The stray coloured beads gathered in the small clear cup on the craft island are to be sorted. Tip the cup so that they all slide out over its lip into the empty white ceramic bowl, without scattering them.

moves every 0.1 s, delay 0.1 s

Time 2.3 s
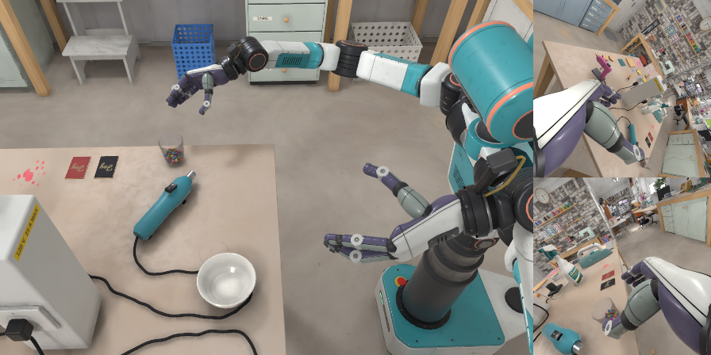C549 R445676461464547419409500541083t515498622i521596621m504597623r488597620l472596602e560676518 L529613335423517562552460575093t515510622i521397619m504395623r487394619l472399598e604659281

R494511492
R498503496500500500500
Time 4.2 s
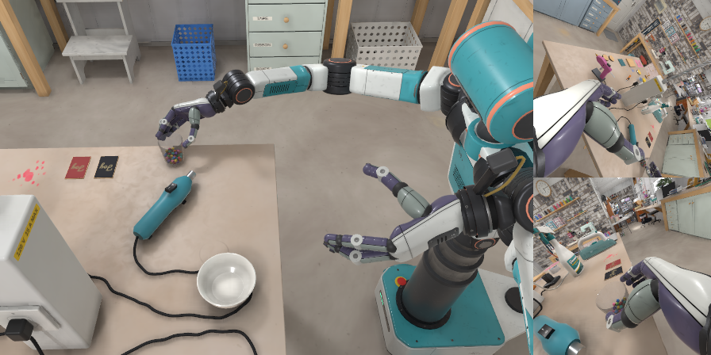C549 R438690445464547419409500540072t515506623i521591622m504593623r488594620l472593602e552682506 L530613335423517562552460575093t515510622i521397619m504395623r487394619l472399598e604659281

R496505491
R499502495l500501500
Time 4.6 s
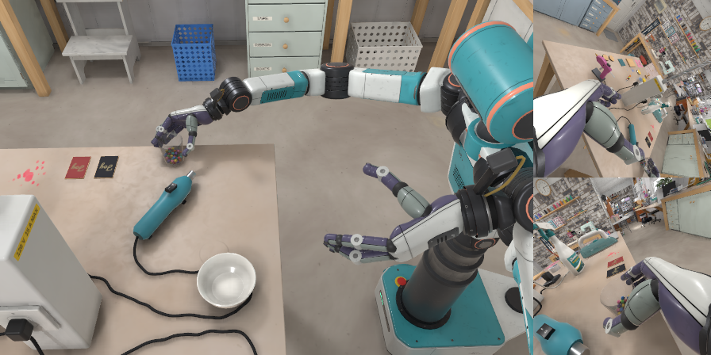C549 R437691442464547419409500541077t515501622i521594622m504594623r488594620l472593603e551683504 L530613335423517562552460575093t515510622i521397619m504395623r487394619l472399598e604659281

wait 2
Rt500503500i500497501m500497500r500497500l500497501
Rt500505500i500495501m500495500r500496500l500496502
Ri500495501m500495500r500496500l500497501
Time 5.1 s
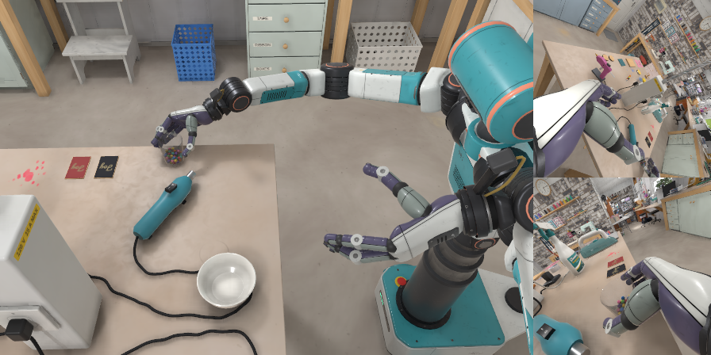C549 R437691442464547419409500541075t515502622i521592622m504592623r488593620l472592603e551683504 L530613335423517562552460575093t515510622i521397619m504395623r487394619l472399598e604659281

Rt500503500i500495501m500495500r500496500
Rt500502500i500495500m500495500r500496500l500497501
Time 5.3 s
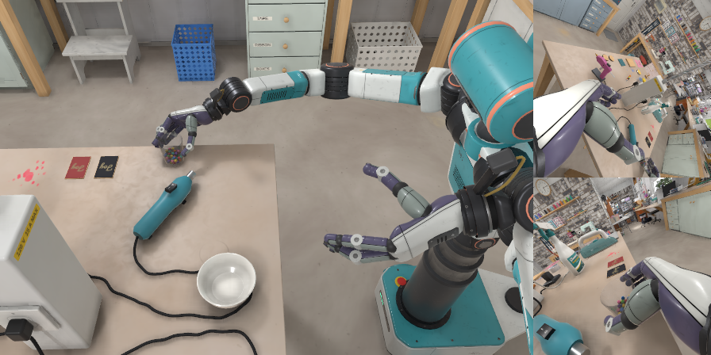C549 R437691442464547419409500541069t515505622i521589623m504589623r488590620l472590604e551683504 L530613335423517562552460575093t515510622i521397619m504395623r487394619l472399598e604659281

Rt500502500m500495500r500496500l500496501
Rt500503500i500497500m500495500r500496500
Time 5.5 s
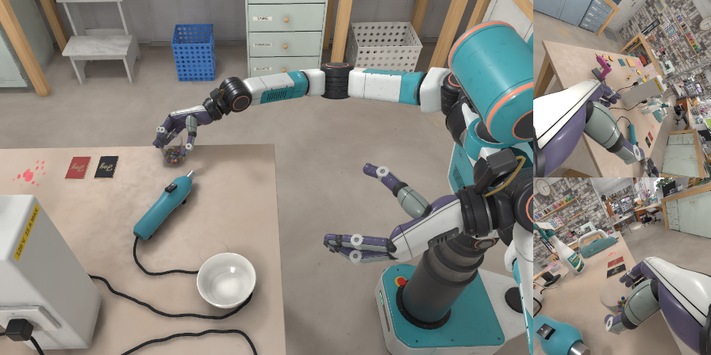C549 R437691442464547419409500541064t515507622i521585623m504586623r488587620l472589604e551683504 L530613335423517562552460575093t515510622i521397619m504395623r487394619l472399598e604659281

Rt500503500i500495500m500495500r500495500
Rt500503500i500494500m500495500r500496500l500501500
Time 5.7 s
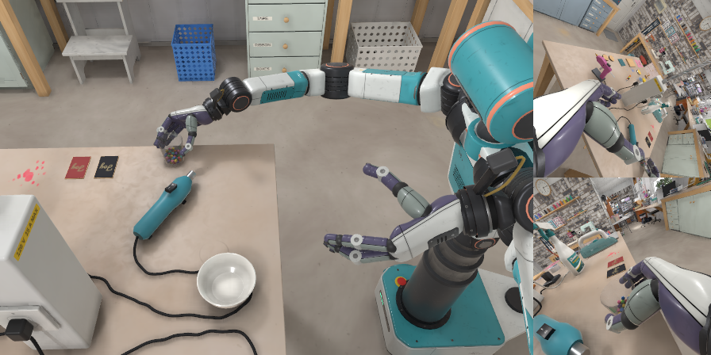C549 R437691442464547419409500541060t515509622i521584623m504583623r488585620l472586605e551683504 L530613335423517562552460575093t515510622i521397619m504395623r487394619l472399598e604659281

Rt500504500i500496500m500495500r500495500l500502500
Rt500499500i500502500m500495500r500495500l500501500
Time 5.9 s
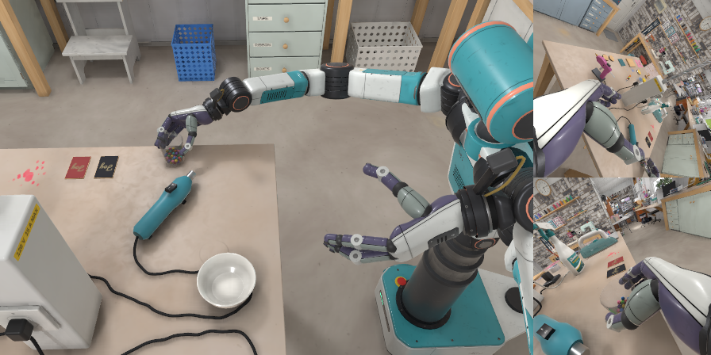C549 R437691442464547419409500541056t515509622i521581623m504580623r488582620l472587605e551683504 L530613335423517562552460575093t515510622i521397619m504395623r487394619l472399598e604659281

Rt500502499i500499500m500499500r500495500l500497501
Rt500511499i500494500m500498500r500495500l500493502
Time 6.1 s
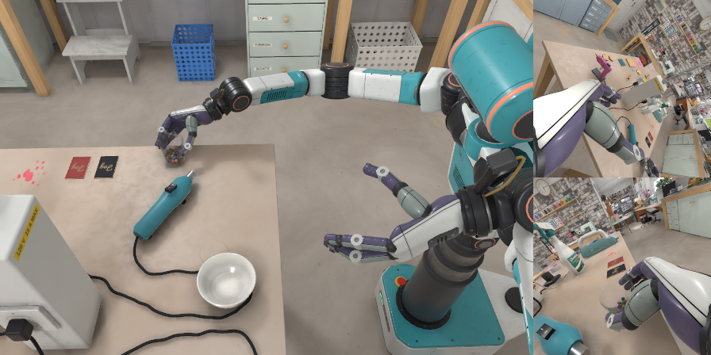C549 R437691442464547419409500541056t515509623i521581623m504579623r488580620l472588605e551683504 L530613335423517562552460575093t515510622i521397619m504395623r487394619l472399598e604659281

Rt500520497i500489499m500496499l500490502
Rt501523496i500488499m500494498l501492502
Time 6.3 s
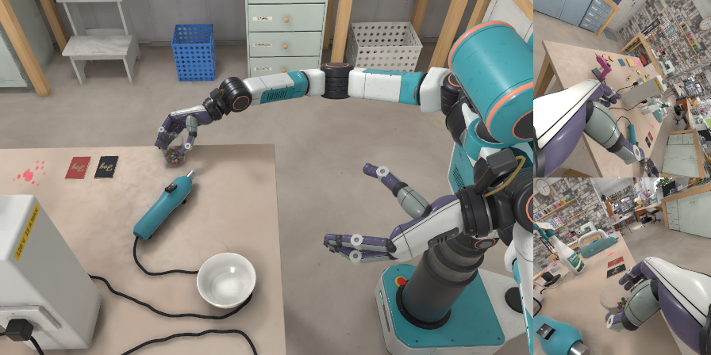C549 R437691442464547419409500541054t515510622i521580623m504579623r488577620l472583606e551683504 L530613335423517562552460575093t515510622i521397619m504395623r487394619l472399598e604659281

Rm500493498r500496499
R500497499t501523495i499487499m500491498l500496501
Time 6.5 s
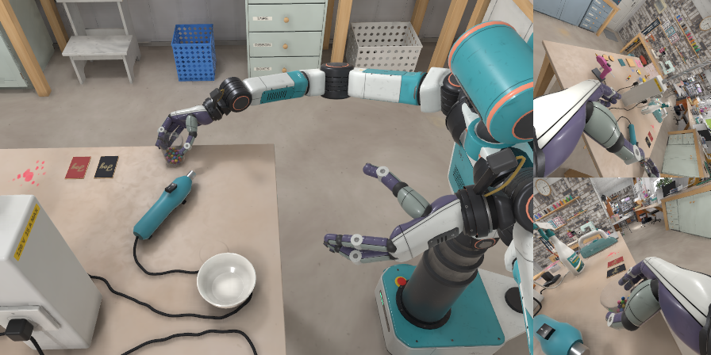C549 R437691442464547419409500541053t516512622i521579623m504579623r488577620l472577607e551683504 L530613335423517562552460575093t515510622i521397619m504395623r487394619l472399598e604659281

R500494499
R501483498501499501500e498489501
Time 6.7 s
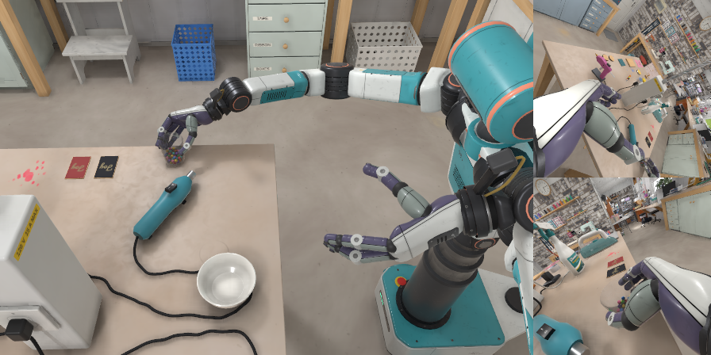C549 R437691442464547419409500541052t516512623i521579623m504579623r488576619l473576607e551683504 L530613335423517562552460575093t515510622i521397619m504395623r487394619l472399598e604659281

R502470496503498502500e497482501
R505460489506496504500
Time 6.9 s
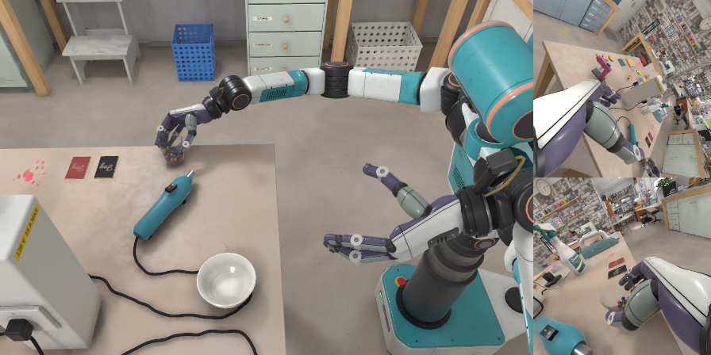C549 R437686442465548419408499540052t516512623i520579623m504579623r487576619l472574608e550679504 L529613335423517562552460575093t515510622i521397619m504395623r487394619l472399598e605659281

R509459477508493505500
R511464466509492505500
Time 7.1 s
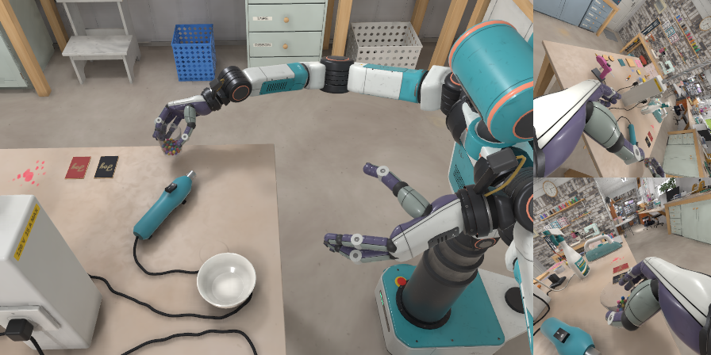C549 R438678439466550421407494536052t516512623i520579623m504579623r487576619l472574608e549675503 L530613335423517562552460575093t515510622i521397619m504395623r487394619l472399598e605659281

R514471459509492505500
R516479454510492506500t499523495e491487486
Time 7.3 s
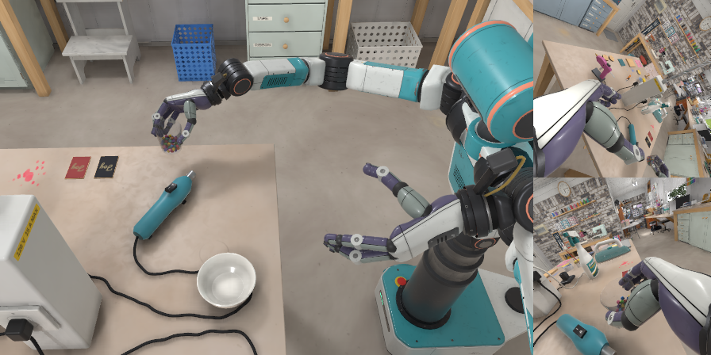C549 R441670431469555422405488530052t516512623i520579623m504579623r487576619l472574608e547672500 L530613335423517562552460575093t515510622i521397619m504395623r487394619l472399598e605659281

R517486452510492506500e491489484
R517491450509492506500e491491482
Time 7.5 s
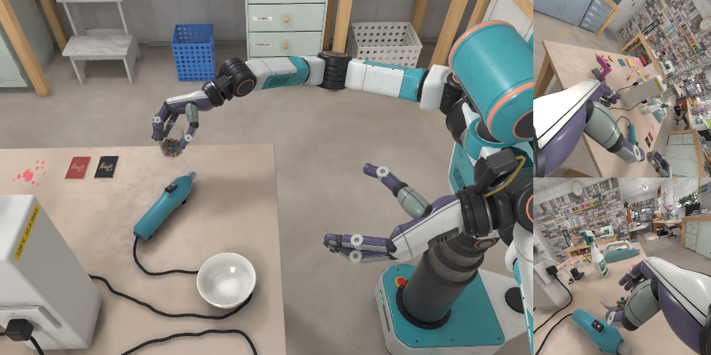C549 R444667423470558424405483525052t516512623i520579623m504579623r487576619l472574608e546670498 L530613335423517562552460575093t515510622i521397619m504395623r487394619l472399598e605659281

R517494450509492506500
R517497451509492506500
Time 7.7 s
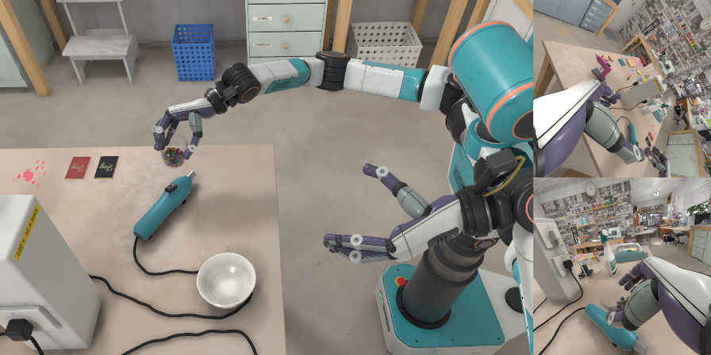C549 R449665410472563427404476516052t516512623i520579623m504579623r487576619l472574608e543667492 L530613335423517562552460575093t515510622i521397619m504395623r487394619l472399598e604659281

R518500450509492506500
R517502450509492506500e492493474
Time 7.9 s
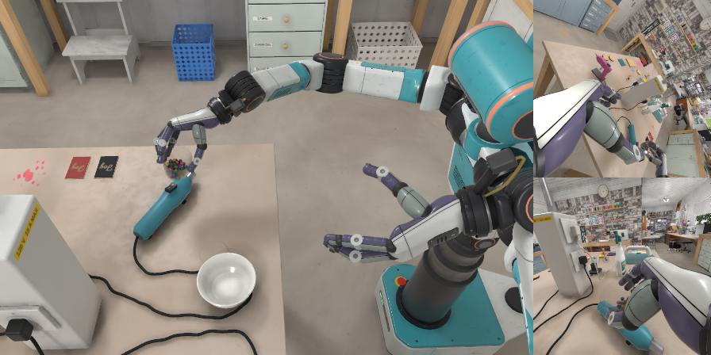C549 R451665401474566430404472510052t515512623i520579623m504579623r487576619l472574608e542667489 L530613335423517562552460575093t515510622i521397619m504395623r487394619l472399598e604659281

R517503450510492506500
R517505451510492506500
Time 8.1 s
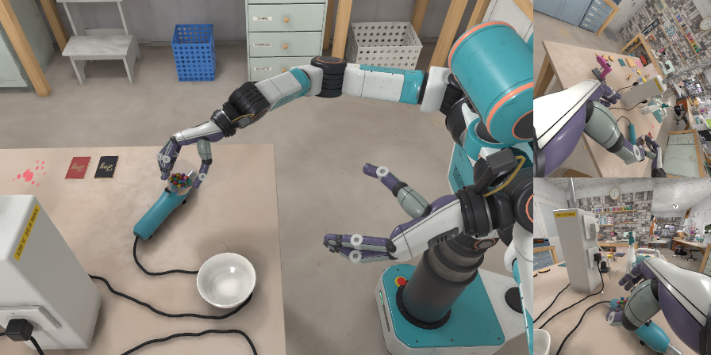C549 R455666390475569433406467502052t515512623i520579623m504579623r487576619l472574608e540666484 L529613335423517562552460575093t515510622i521397619m504395623r487394619l472399598e604659281

R517510451509492506500
R517513453509492506500
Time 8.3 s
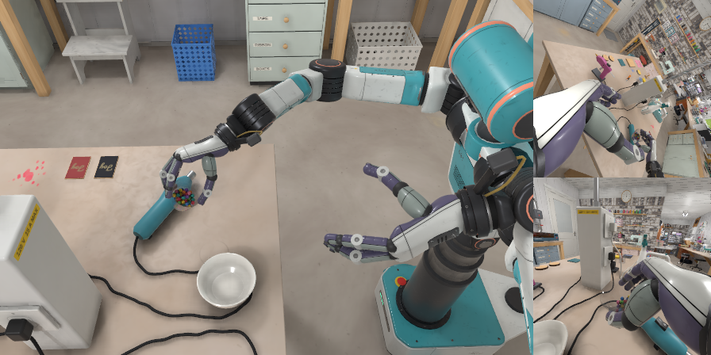C549 R459667380475573437407463493052t515512623i520579623m504579623r487576619l472574608e539665477 L530613335423517562552460575093t515510622i521397619m504395623r487394619l472399598e604659281

R516517456509492505500e497498471
R513516466507494504500e498498477
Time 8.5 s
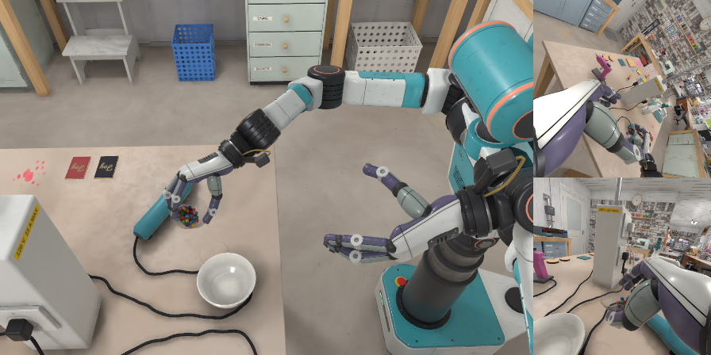C549 R463671369476577440410460485052t515512623i520579623m504579623r487576619l472574608e538665470 L529613335423517562552460575093t515510622i521397619m504395623r487394619l472399598e604659281

R508513478505496503500
R504509489503498502500t498523495i501487499r500497500
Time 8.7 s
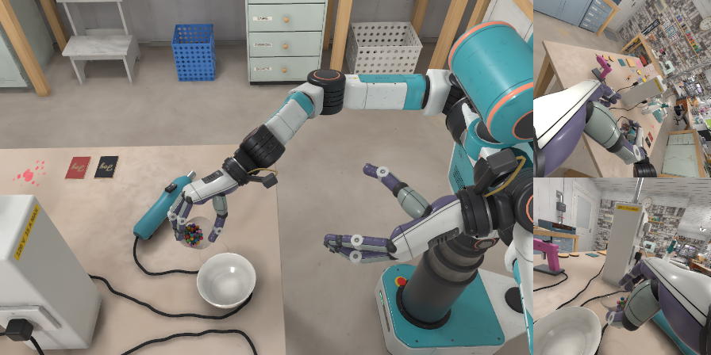C549 R466675361476579444412458478052t515512623i520579623m504579623r487576619l472574608e538664465 L530613334423517562552460575093t515510622i521397619m504395623r487394619l472399598e604659281

R502504496501499501500
hold
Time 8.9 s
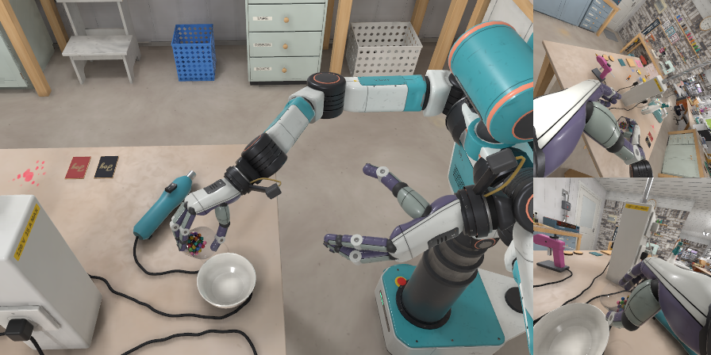C549 R466677358476580446413457475052t515512623i521579623m504579623r487577619l472574608e538665462 L530613335423517562552460575093t515510622i521397619m504395623r487394619l472399598e604659281

hold
hold
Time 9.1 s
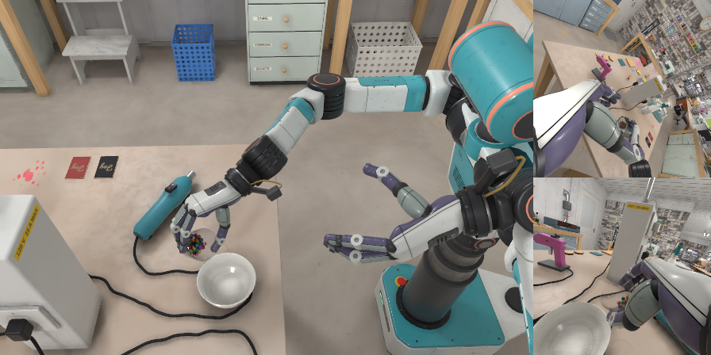C549 R467677358476580445413457475052t514512623i522579623m504579623r487577620l472574608e538665463 L530613335423517562552460575093t515510622i521397619m504395623r487394619l472399598e604659281

hold
Rt501523495i499488499
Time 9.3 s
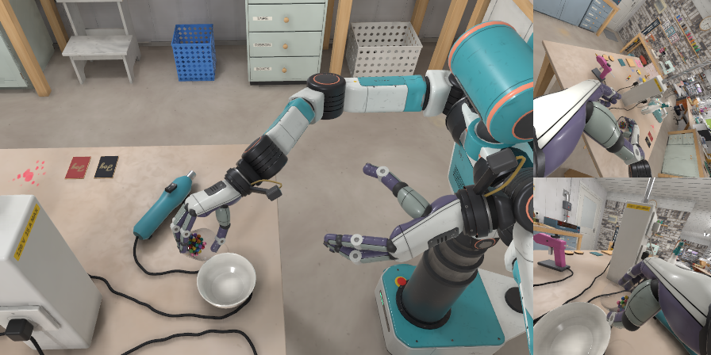C549 R467677358476580445413457475052t514512623i522579623m504579623r487577620l472574608e538665463 L530613335423517562552460575093t515510622i521397619m504395623r487394619l472399598e604659281

hold
hold
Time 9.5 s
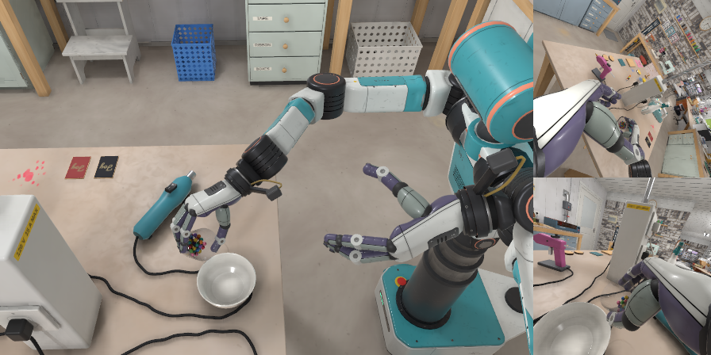C549 R467677358476580445413457475052t514512623i521579623m504579623r487577620l472574608e538665463 L530613335423517562552460575093t515510622i521397619m504395623r487394619l472399598e604659281

hold
hold
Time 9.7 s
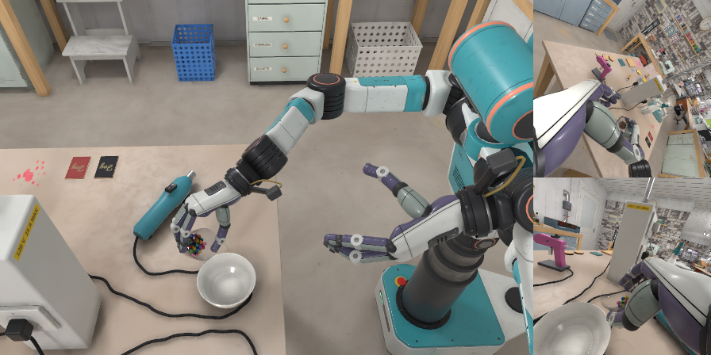C549 R467677358476580445413457475052t514512623i521579623m504579623r487577620l472574608e538665463 L530613335423517562552460575093t515510622i521397619m504395623r487394619l472399598e604659281

hold
R501499500502500503500
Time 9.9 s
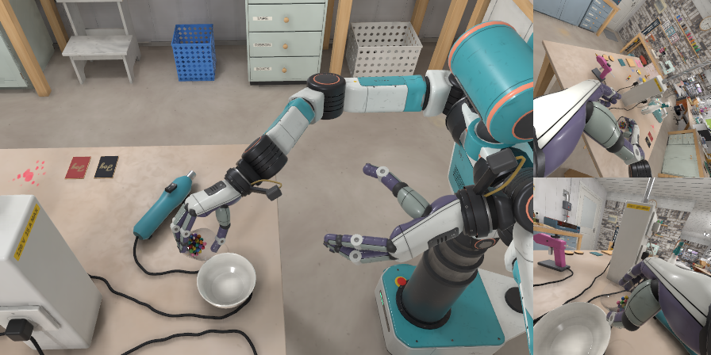C549 R467677358476580445413457475052t514512623i521579623m504579623r487577620l472574608e538665463 L530613335423517562552460575093t515510622i521397619m504395623r487394619l472399598e604659281

R503500499505500505500
R505502498508500509500
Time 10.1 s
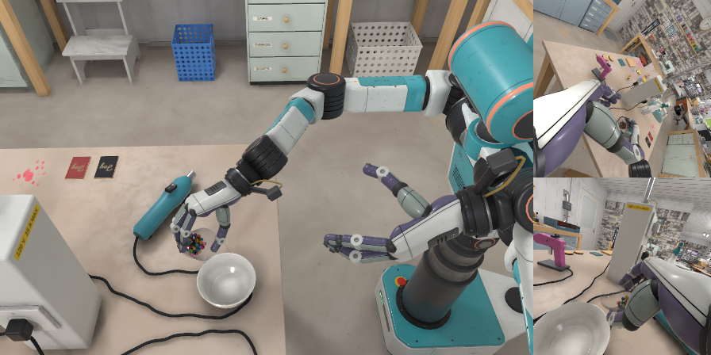C549 R467677358474581447414455474052t514512623i521579623m504579623r487577620l472574608e538665462 L530613335423517562552460575093t515510622i521397619m504395623r487394619l472399598e604659281

R507504497510500512500
R508505496512500513500
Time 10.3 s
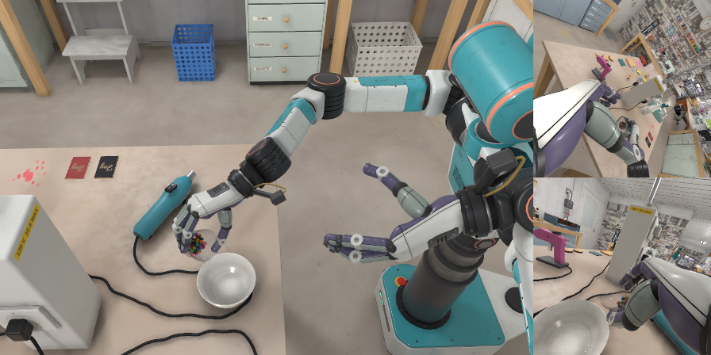C549 R468678358468582452418451471052t514512623i521579623m504579623r487577620l472574608e538665462 L530613335423517562552460575093t515510622i521397619m504395623r487394619l472399598e604659281

R507505495512500513500
R506503496512500513500
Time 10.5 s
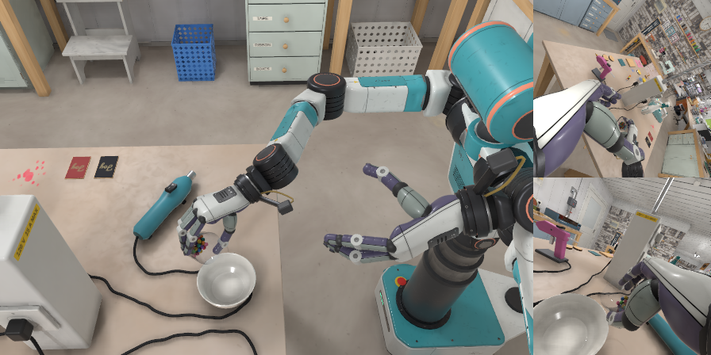C549 R469679357459582460423446466052t514512623i521579623m504579623r487577620l472574608e538665461 L530613335423517562552460575093t515510622i521397619m504395623r487394619l472399598e604659281

R505502497512500513500
R504499497512500513500e500492494
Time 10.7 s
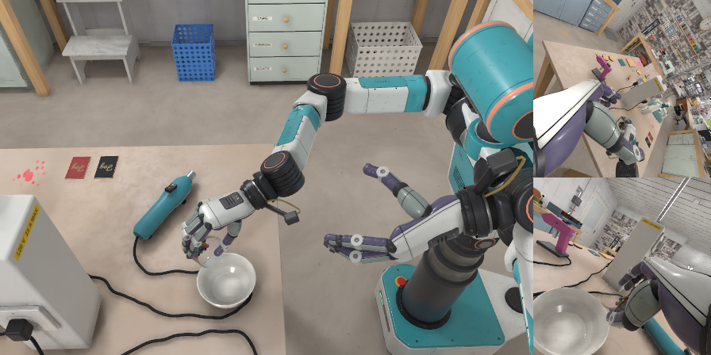C549 R470680357451581467429441461052t514512623i521579623m504579623r487577620l472574608e538664460 L530613335423517562552460575093t515510622i521397619m504395623r487394619l472399598e604659281

R505499496512500513500t502523495e500491493
R505499496511500512500
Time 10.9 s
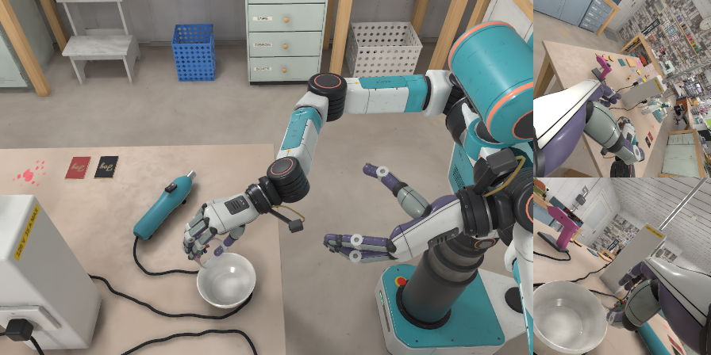C549 R470680357445579473433439457052t514512623i521579623m504579623r487577620l472574608e538663459 L530613335423517562552460575093t515510622i521397619m504395623r487394619l472399598e604659281

R504500497510500510500
R503499497508500509500
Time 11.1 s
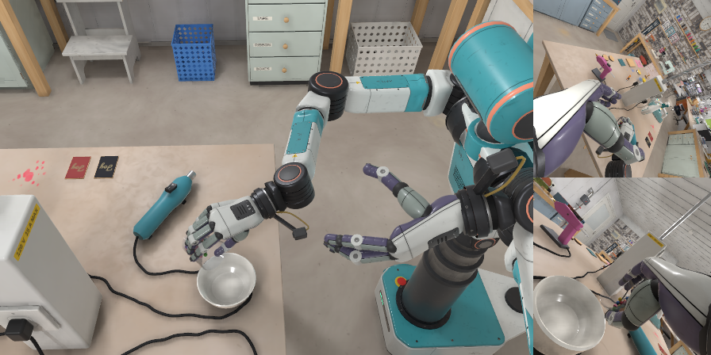C549 R471680356438576479439437452052t515512623i521579623m504579623r487577620l472574608e538662458 L530613335423517562552460575093t515510622i521397619m504395623r487394619l472399598e604659281

R504499497507500508500
R504500497506500506500
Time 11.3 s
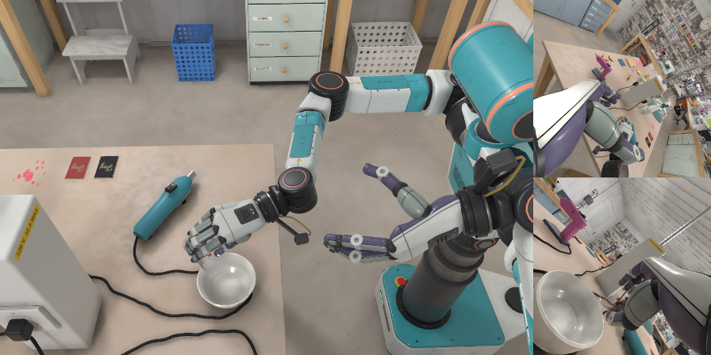C549 R471680355433572484443436448052t516512623i521579623m504579623r487576620l472574608e538661457 L530613335423517562552460575093t515510622i521397619m504395623r487394619l472399598e604659281

R503500498505500506500
R502500499505500506500
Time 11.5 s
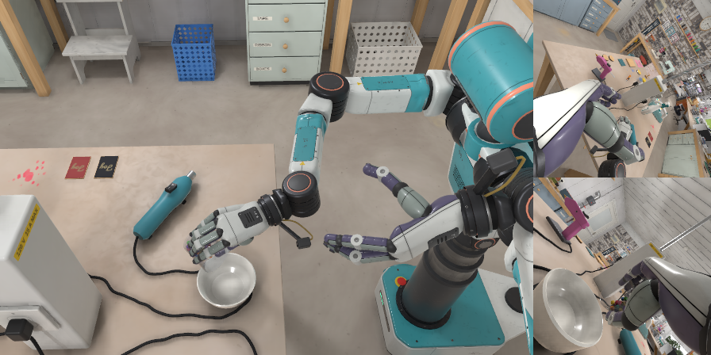C549 R472680355429570487447436445052t516512623i521579623m504579623r487576620l472574608e538661456 L530613335423517562552460575093t515510622i521397619m504395623r487394619l472399598e604659281

R502500499505500505500
R502500498505500505500
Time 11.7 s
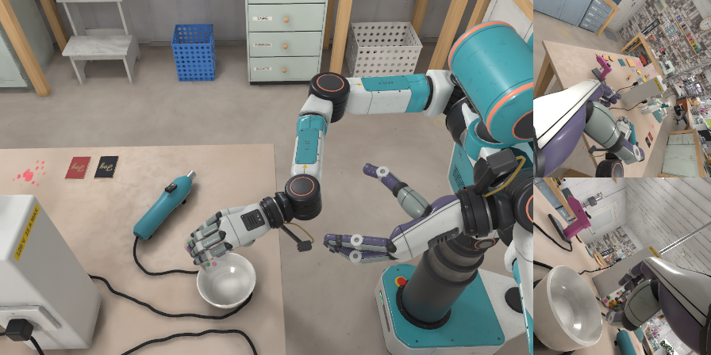C549 R472680355425566491450436442052t516512623i521579623m504579623r487576620l472574608e538661455 L530613335423517562552460575093t515510622i521397619m504395623r487394619l472399598e604659281

R503500498505500505500t499523494r501496499
R503500499504500505500
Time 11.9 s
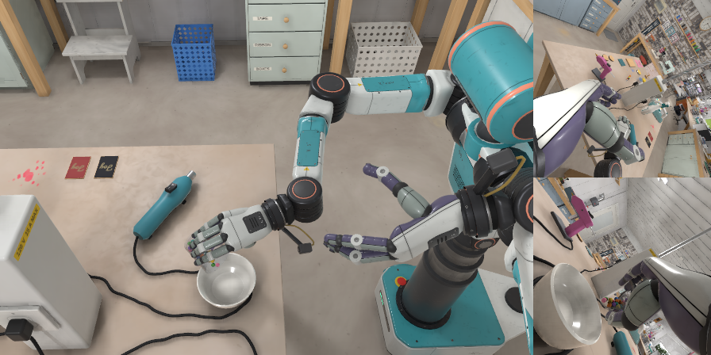C549 R472680354423563493453436440052t516512623i521579623m504579623r487576620l472574608e538660454 L530613335423517562552460575093t515510622i521397619m504395623r487394619l472399598e604659281

R503500498504500505500
R503501498505500505500e501495496
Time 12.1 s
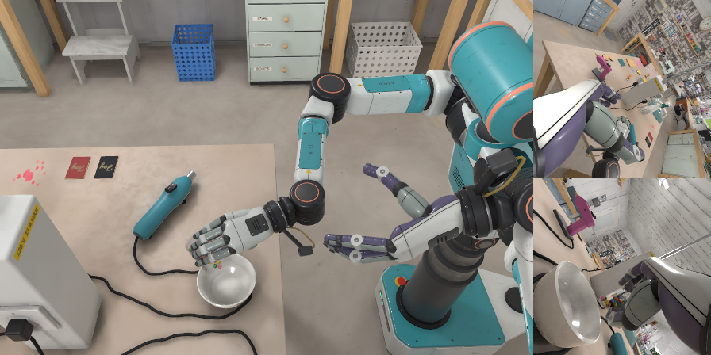C549 R473680354421561495455436438052t516512623i521579623m504579623r488576619l472574608e538660453 L530613335423517562552460575093t515510622i521397619m504395623r487394619l472399598e604659281

R503501498505500505500t501525495i500485499m500491499r500498500l500499500
R503500499505500505500
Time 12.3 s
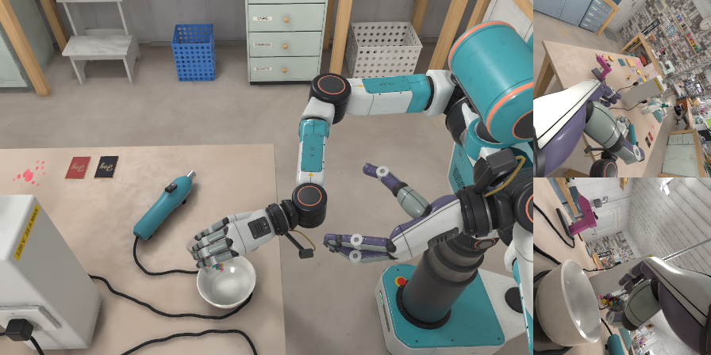C549 R473680354418558497458437435052t516512623i521579623m504579623r488576619l472574608e538659452 L529613335423517562552460575093t515510622i521397619m504395623r487394619l472399598e605659281

R502501498505500505500
R502500498504500505500
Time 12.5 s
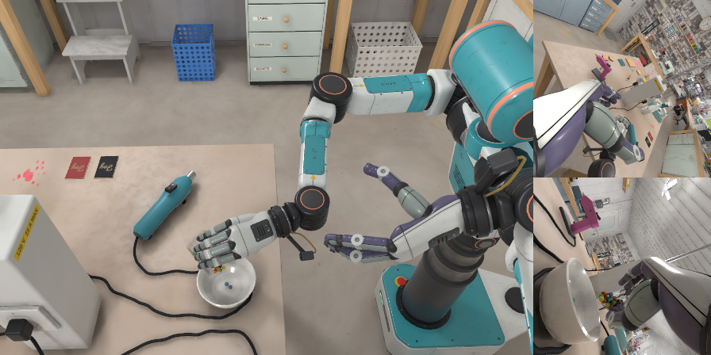C549 R474680353416555499460438433052t516512623i521579623m504578623r488577619l472573608e538659451 L530613335423517562552460575093t515510622i521397619m504395623r487394619l472399598e605659281

R503500498504500505500
R503500498505500505500
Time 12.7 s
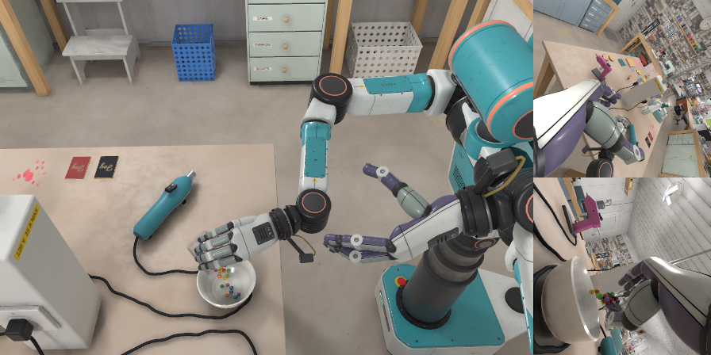C549 R474680353414551501462438431052t516512623i521579623m504578623r488577619l472573608e538659451 L530613335423517562552460575093t515510622i521397619m504395623r487394619l472399598e605659281

R503501498505500505500
R502502498505500506500
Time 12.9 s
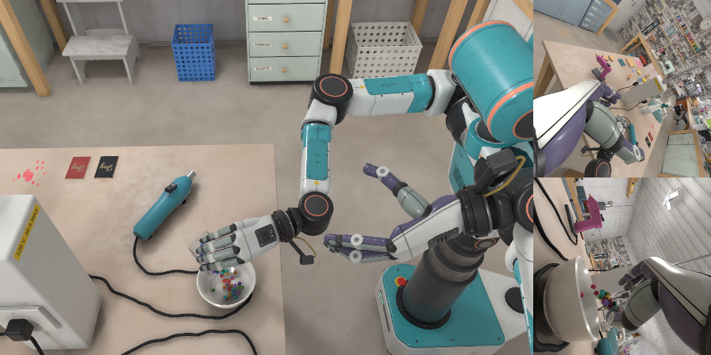C549 R475680352412548503465440429052t516512623i521579623m504578623r488577619l472573608e539659450 L530613335423517562552460575093t515510622i521397619m504395623r487394619l472399598e605659281

R503502498505500506500e500505497
R503501498505500506500
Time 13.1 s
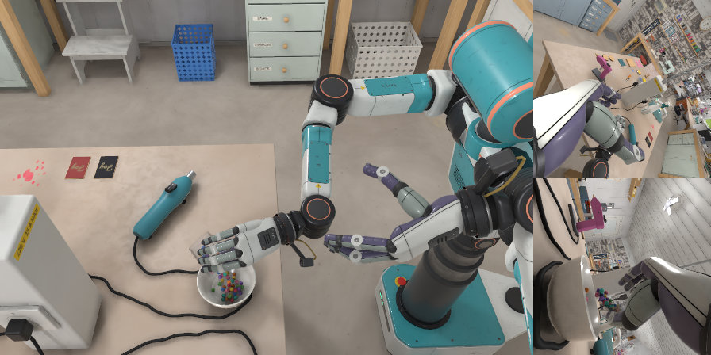C549 R475681352411545504467440427052t516512623i521579623m504578623r488577619l472573608e539659449 L530613335423517562552460575093t515510622i521397619m504395623r487394619l472399598e605659281

R503501498505500506500e500508498
R503500498505500505500e500510498
